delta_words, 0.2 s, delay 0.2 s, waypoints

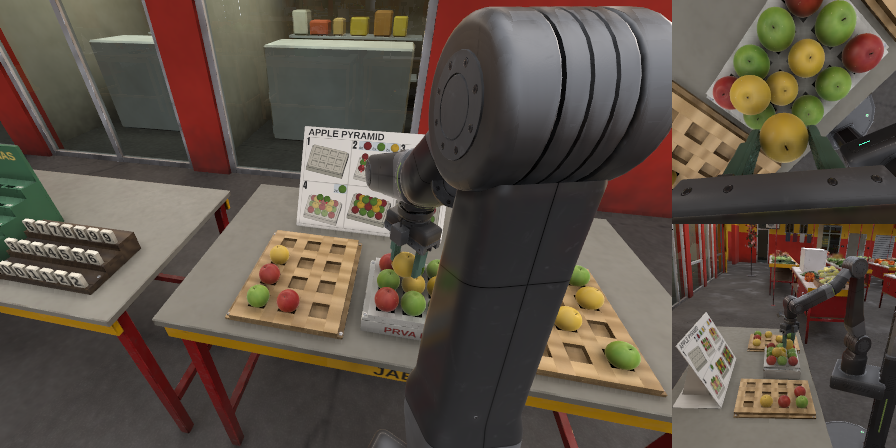R 153 477 510, 0 100 0, 56 0 -83, 55. Base. Camera 626, 0 59 81, 100 0 0

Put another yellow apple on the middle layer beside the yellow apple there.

R down 20 tipaway 0 close 3 B500500500
